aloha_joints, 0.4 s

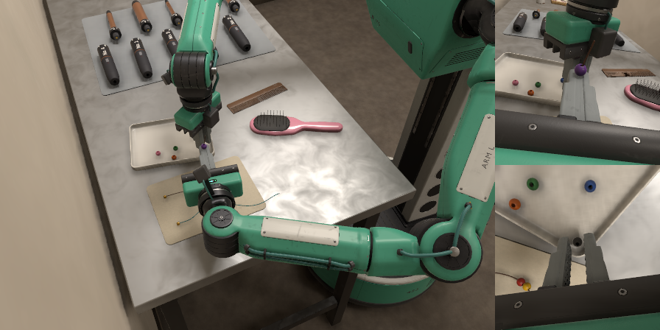R joints 81 11 -92 80 -98 85 -61, 617 25 40, -1 -1 -100, -77 -63 1, 15. L joints 46 39 -51 78 143 -67 92, 632 127 113, -9 -99 -6, -100 9 1, 0. Torso joints 643. Base. Camera 716 741 789, -18 -62 -76, -95 31 -3
[0.803, 0.679, -0.889, 1.366, 2.490, -1.178, 1.609, 0.00, 1.408, 0.201, -1.604, 1.388, -1.715, 1.484, -1.061, 0.14, 0.643, 0.000, 0.000, 0.000]

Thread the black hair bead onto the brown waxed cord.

[0.803, 0.679, -0.889, 1.365, 2.490, -1.178, 1.608, 0.00, 1.402, 0.202, -1.604, 1.389, -1.719, 1.475, -1.052, 0.14, 0.643, 0.000, 0.000, 0.000]
